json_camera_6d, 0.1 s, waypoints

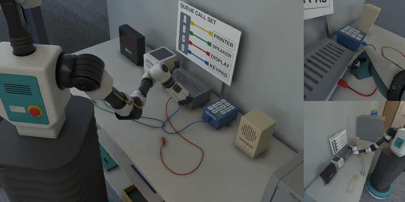R 171 2 1637, 26 54 80, 70 47 -54, 1, tips 16 35 124, 16 57 125, 7 45 63, -10 43 56, -22 41 51. Base. Camera 1119, 0 -76 -65
{"arm": {"position": [0.171, 0.002, 1.637], "rotation": [0.663, -0.702, 0.259, 0.703, 0.466, -0.537], "gripper": 0.001, "thumb": [0.016, 0.035, 0.124], "index": [0.016, 0.057, 0.125], "middle": [0.007, 0.045, 0.063], "ring": [-0.010, 0.043, 0.056], "little": [-0.022, 0.041, 0.051]}, "base": [0.000, 0.000, 0.000]}

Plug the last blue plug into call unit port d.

{"arm": {"position": [0.171, 0.001, 1.637], "rotation": [0.663, -0.703, 0.257, 0.703, 0.467, -0.537], "gripper": 0.000, "thumb": [0.019, 0.050, 0.119], "index": [0.019, 0.042, 0.119], "middle": [0.007, 0.045, 0.063], "ring": [-0.010, 0.043, 0.056], "little": [-0.022, 0.042, 0.051]}, "base": [0.000, 0.000, 0.000]}
